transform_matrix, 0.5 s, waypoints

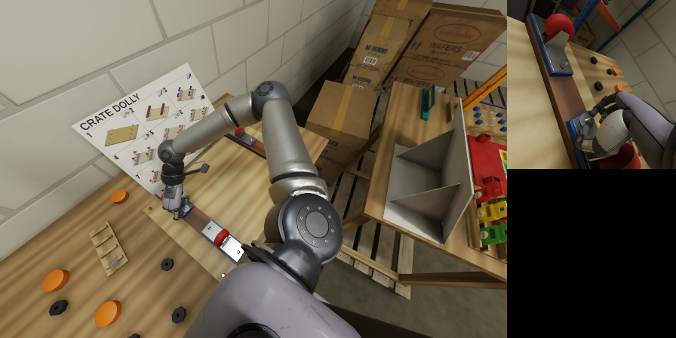R 390 -82 49, -1 0 -100, -42 91 0, 11, tips 15 22 91, 14 54 92, 6 38 52, -8 36 47. Base. Head -54 57. Camera 91 -58 594, 31 -44 -84, -81 -58 0
matrix: -0.907 -0.422 -0.006 0.390 -0.422 0.907 0.002 -0.082 0.004 0.005 -1.000 0.049; gripper: 0.011; thumb: 0.015 0.022 0.091; index: 0.014 0.054 0.092; middle: 0.006 0.038 0.052; ring: -0.008 0.036 0.047
base: 0.000 0.000 0.000
head: -0.948 0.999

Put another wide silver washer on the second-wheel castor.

matrix: -0.907 -0.422 -0.005 0.389 -0.422 0.907 0.003 -0.082 0.004 0.005 -1.000 0.046; gripper: 0.013; thumb: 0.015 0.020 0.091; index: 0.015 0.056 0.092
head: -0.946 0.999
